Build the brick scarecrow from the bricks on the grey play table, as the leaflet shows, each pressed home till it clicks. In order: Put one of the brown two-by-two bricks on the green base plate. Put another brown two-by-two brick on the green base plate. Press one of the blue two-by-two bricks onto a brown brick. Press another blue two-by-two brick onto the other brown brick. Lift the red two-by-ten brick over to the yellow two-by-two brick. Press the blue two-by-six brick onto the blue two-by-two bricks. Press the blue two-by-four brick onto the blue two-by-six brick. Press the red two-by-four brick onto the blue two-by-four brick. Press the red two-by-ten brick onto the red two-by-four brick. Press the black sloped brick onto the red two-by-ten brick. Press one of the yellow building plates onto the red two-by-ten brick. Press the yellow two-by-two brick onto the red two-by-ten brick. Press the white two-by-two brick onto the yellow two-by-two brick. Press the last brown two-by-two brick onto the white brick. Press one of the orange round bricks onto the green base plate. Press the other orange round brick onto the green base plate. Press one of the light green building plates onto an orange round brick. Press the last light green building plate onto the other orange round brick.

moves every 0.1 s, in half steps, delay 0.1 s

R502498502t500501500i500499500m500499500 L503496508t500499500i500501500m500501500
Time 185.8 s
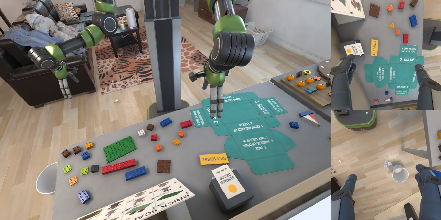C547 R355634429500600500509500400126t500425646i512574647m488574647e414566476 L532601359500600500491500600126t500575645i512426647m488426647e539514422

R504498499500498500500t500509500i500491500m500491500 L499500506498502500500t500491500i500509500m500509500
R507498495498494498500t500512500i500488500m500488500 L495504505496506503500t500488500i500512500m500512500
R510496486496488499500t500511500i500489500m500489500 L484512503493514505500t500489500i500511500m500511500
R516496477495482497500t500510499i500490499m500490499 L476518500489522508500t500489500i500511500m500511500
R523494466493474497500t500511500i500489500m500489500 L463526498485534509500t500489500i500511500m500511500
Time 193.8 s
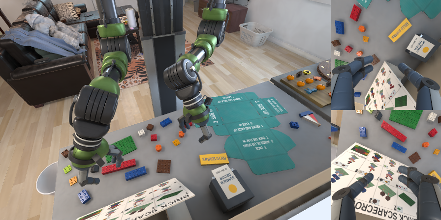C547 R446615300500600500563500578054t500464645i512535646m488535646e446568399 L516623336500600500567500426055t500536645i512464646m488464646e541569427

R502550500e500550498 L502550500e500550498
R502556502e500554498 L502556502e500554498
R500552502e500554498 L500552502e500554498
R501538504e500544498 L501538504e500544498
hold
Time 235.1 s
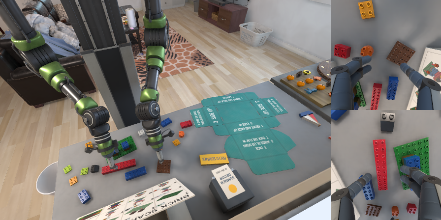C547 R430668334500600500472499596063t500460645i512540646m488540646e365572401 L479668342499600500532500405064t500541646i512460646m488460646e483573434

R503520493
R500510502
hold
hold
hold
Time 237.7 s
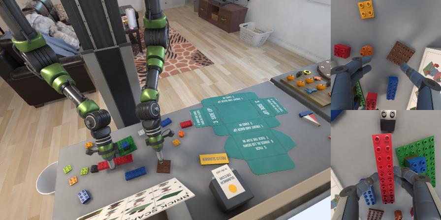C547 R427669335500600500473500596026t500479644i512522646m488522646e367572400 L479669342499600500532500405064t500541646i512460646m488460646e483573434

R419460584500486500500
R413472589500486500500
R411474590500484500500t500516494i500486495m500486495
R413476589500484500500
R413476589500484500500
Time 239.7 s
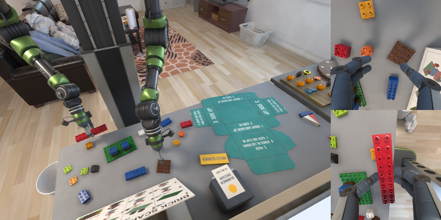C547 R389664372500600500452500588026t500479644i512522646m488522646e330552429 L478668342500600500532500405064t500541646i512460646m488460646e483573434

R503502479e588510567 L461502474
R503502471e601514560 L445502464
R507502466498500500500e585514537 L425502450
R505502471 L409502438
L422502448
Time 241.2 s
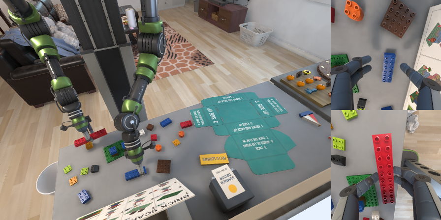C547 R390665366500600500453500588026t500479644i512522646m488522646e348555439 L459669328500600500532500405064t500541646i512460646m488460646e479573417

L461510472
L472512480
L484510490
hold
hold
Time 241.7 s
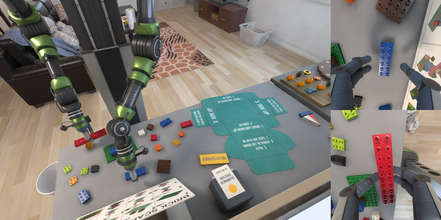C547 R390665366500600500453500588026t500479644i512522646m488522646e348555439 L452672323501600500532500405064t500541646i512460646m488460646e475571408

hold
L500504500t500496500i500504501m500504501
L500514500t500488500i500512501m500512501
L500526500t500488500m500512500
L500536502t500488500i500512500m500512500
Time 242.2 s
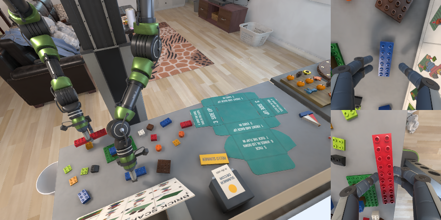C547 R390665366500600500453500588026t500479644i512522646m488522646e348555439 L452673323500600500533500405052t500535646i512466647m488466647e474571407

L498534500t500488500i500512500m500512500
L498528502t500493499i500506499m500506499
L500516502t500497500i500503500m500503500
Lt500497499i500503499m500503499
Lt500490497i500508498m500508498
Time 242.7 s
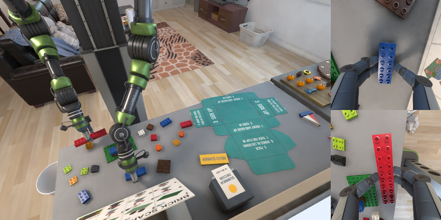C547 R390665366500600500453500588026t500479644i512522646m488522646e348555439 L452679323500600500532500405030t500524645i512477647m488477647e472570402

Lt500483494i500513496m500514496
Lt500481493i500515495m500515495
Lt500483493
Lt500484494i500514496
L500498502m500514496
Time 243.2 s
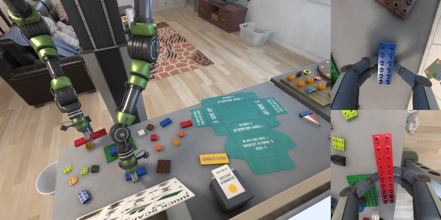C547 R390665366500600500453500588026t500479644i512522646m488522646e348555439 L452679323500600500532500405026t500521644i512478646m488478646e472570402

L498490502t500485495
L497478507
Rt500515495i500485495 L485460521500498502500
L472448541500496502500i500513496
L450446567500490500500
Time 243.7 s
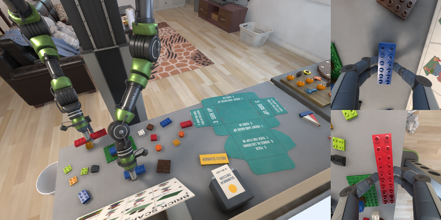C547 R390665366500600500453500588026t500479644i512522646m488522646e348555439 L450675325500600500533500406026t500521645i512478646m488478647e473571406

L435452588500486500500
L426458602500482500500
L422464604500482500500t500486495m500513496
L429472597500484500500
L437482583502488502500
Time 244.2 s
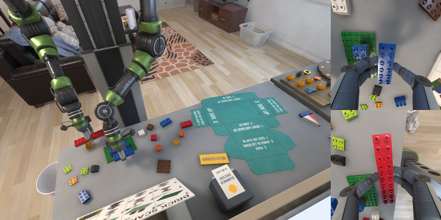C547 R390665366500600500453500588026t500478644i512521646m488522646e348555439 L436665343500600499543499410026t500521645i512478646m488478647e477573419

L456496562502492502500
L472506539
L487510520
hold
hold
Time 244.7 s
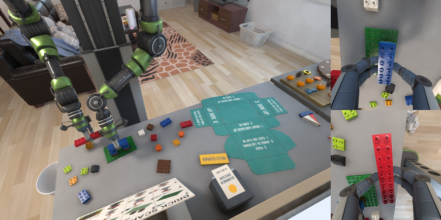C547 R390665366500600500453500588026t500478644i512521646m488522646e348555439 L428665354500600500547500412026t500521645i512478646m488478647e478573422

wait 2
L500506500502500502500
L498510498504500501500
L498512498
L500510498
hold
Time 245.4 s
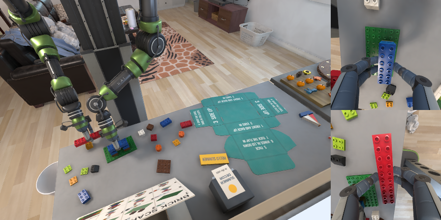C547 R390665366500600500453500588026t500478644i512521646m488522646e348555439 L427667354499600502547502412026t500521645i512478646m488478647e477573420

L502508502
L502512502
L502518502
L505526503
L505530503t500484495
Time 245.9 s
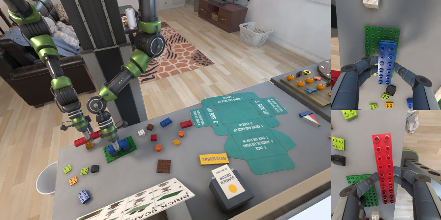C547 R390665366500600500453500588026t500478644i512521646m488522646e348555439 L427667353499600502547502412026t500521644i512478646m488478646e476573420

L505530503t500483494i500514496m500515496
L505520503t500482493i500515495m500515495
L505504503
L503490504
L502490502t500481493m500516495
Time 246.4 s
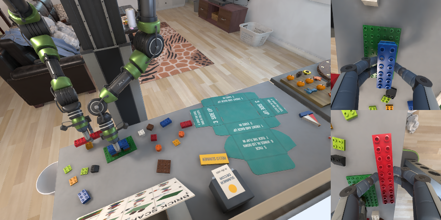C547 R390665366500600500453500588026t500478644i512521646m488522646e348555439 L427670353499600502547502412026t500521644i512478646m488478646e475573419

L500490500
hold
hold
hold
L502502502500500502500
L502504502
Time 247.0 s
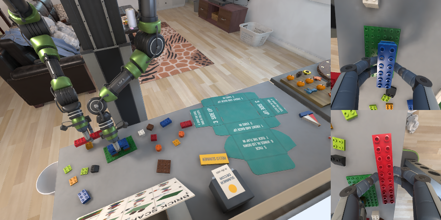C547 R390665366500600500453500588026t500478644i512521646m488522646e348555439 L427668354499600502547502412026t500521644i512478646m488478646e476573420

L502506502
L502506500
L502506500
L502506500
hold
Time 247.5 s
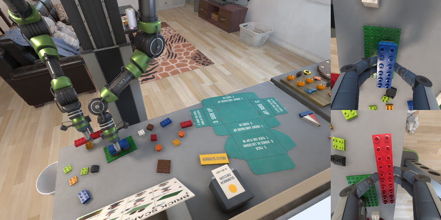C547 R390665366500600500453500588026t500478644i512521646m488522646e348555439 L428670354498600502547503412026t500521644i512478646m488478646e476573420

hold
hold
L502512502
L502518502
L502518502
hold
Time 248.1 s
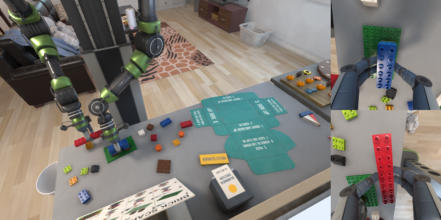C547 R390665366500600500453500588026t500478644i512521646m488522646e348555439 L428670353498600502547502412026t500521644i512478646m488478646e476573419

hold
Li500516495m500517494
Li500514496m500514495
L500500500t500514506i500492504m500490504
hold
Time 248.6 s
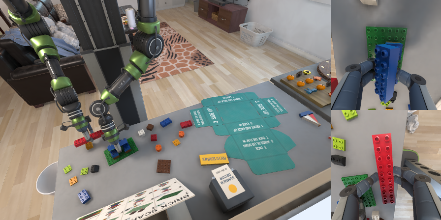C547 R390665366500600500453500588026t500478644i512521646m488522646e348555439 L428672353498600502547503412000t500504638i512492642m488493641e475573419

Lm500488505
hold
Lt500502501
hold
Lt500515500
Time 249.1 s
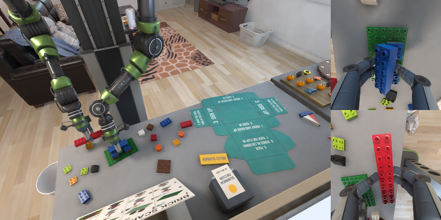C547 R390665366500600500453500588026t500478644i512521646m488522646e348555439 L428672354498600502547503412022t500520645i512481646m488481647e475573419

Lt500518501
Lt500518500
Lt500512500
hold
hold
